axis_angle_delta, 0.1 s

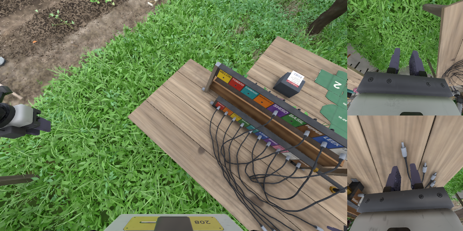R -60 -665 84, 1 0 -100, -90 44 0, 25. L 330 450 333, 0 0 -100, 34 -94 0, 25. Base. Head 0 69. Camera 216 0 740, 36 0 -93, 0 -100 0

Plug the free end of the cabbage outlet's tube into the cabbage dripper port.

right position: -0.2 -0.6 -2.5; rotation: -0.24 0.08 -0.97 0.7
left position: 0.0 0.0 0.0
head: -0.1 -0.1
